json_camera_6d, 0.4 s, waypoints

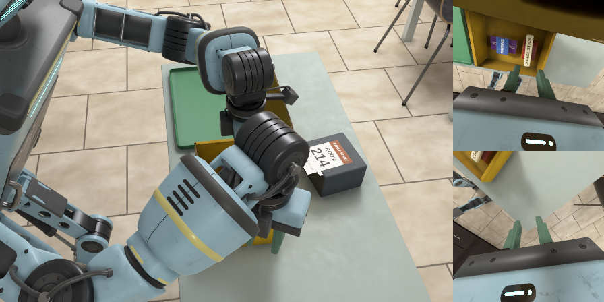R 57 138 749, 1 68 74, 93 26 -25, 30. L 33 13 951, -1 69 73, 12 72 -68, 34. Base. Camera 916, 0 -69 -73
{"right": {"position": [0.057, 0.138, 0.749], "rotation": [0.364, -0.687, 0.629, 0.931, 0.262, -0.253], "gripper": 0.030}, "left": {"position": [0.033, 0.013, 0.951], "rotation": [0.993, -0.084, 0.088, 0.121, 0.722, -0.682], "gripper": 0.034}, "base": [0.000, 0.000, 0.000]}

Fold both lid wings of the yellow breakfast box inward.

{"right": {"position": [0.073, 0.118, 0.771], "rotation": [0.225, -0.740, 0.633, 0.974, 0.163, -0.156], "gripper": 0.030}, "left": {"position": [0.031, -0.067, 0.979], "rotation": [0.974, 0.148, -0.171, -0.226, 0.690, -0.687], "gripper": 0.031}, "base": [0.000, 0.000, 0.000]}
